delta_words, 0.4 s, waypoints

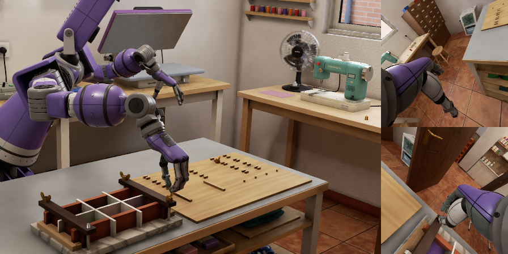R -22 532 1340, -1 100 0, 82 0 -57, 14, tips 15 33 123, 21 60 125, 4 63 125, -13 63 121. L -79 533 2286, 0 100 0, -100 0 -1, 96, tips 15 12 123, 21 -106 124, 4 -106 125, -13 -107 122. Base. Camera 654, 1 27 96, 100 -4 0

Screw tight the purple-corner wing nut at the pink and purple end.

R left 2 down 3 away 5 ccw 12 tipright 1 open 3t500498501i500502500m500500501r500501500 L right 0 tipaway 0 B500500500
